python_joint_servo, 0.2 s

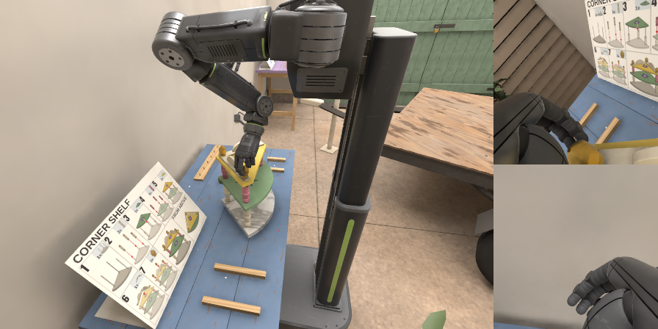R joints 24 111 -50 123 101 -11 38, 421 -380 471, 14 51 -85, 96 -26 0, 30, tips 13 18 104, 17 61 105, 3 60 105, -10 61 102, -24 62 92. L joints 92 -3 -142 129 77 -81 -149, 250 125 287, -1 0 -100, -24 -97 0, 21, tips 12 -22 104, 20 -55 106, 5 -57 106, -9 -36 47, -18 -35 43. Torso joints 933. Base. Camera 87 742 729, 20 -81 -55, -98 -21 -4
right.servo_j([0.413, 1.945, -0.879, 2.142, 1.766, -0.198, 0.669])
right.gripper.move(0.030)
right.move_thumb(0.013, 0.018, 0.104)
right.move_index(0.017, 0.061, 0.105)
right.move_middle(0.003, 0.060, 0.105)
right.move_ring(-0.010, 0.061, 0.102)
right.move_little(-0.024, 0.062, 0.092)
left.servo_j([1.613, -0.060, -2.482, 2.260, 1.338, -1.405, -2.595])
left.gripper.move(0.021)
left.move_thumb(0.012, -0.022, 0.104)
left.move_index(0.020, -0.055, 0.106)
left.move_middle(0.005, -0.057, 0.106)
left.move_ring(-0.009, -0.036, 0.047)
left.move_little(-0.018, -0.035, 0.043)
torso.move(0.933)
base.move(0.000, 0.000, 0.000)

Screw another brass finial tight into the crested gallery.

right.servo_j([0.415, 1.944, -0.881, 2.141, 1.767, -0.197, 0.666])
right.gripper.move(0.031)
right.move_ring(-0.010, 0.060, 0.102)
left.servo_j([1.597, 0.013, -2.433, 2.201, 1.464, -1.378, -2.519])
left.gripper.move(0.022)
left.move_thumb(0.012, -0.021, 0.104)
left.move_index(0.020, -0.056, 0.106)
left.move_middle(0.005, -0.057, 0.105)
left.move_ring(-0.009, -0.035, 0.047)
left.move_little(-0.018, -0.034, 0.043)
